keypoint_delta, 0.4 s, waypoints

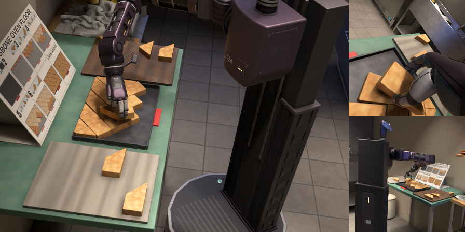R -93 998 1172, 0 100 1, 29 1 -96, 49, tips 13 7 105, 20 69 105, 5 69 105, -8 35 47, -18 35 43. Base. Camera 1876, 5 65 76, 100 -8 0

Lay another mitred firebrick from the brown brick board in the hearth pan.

R507510443485500475512499521t500519497i499490499m499490498r500501499l500500500 B500500500
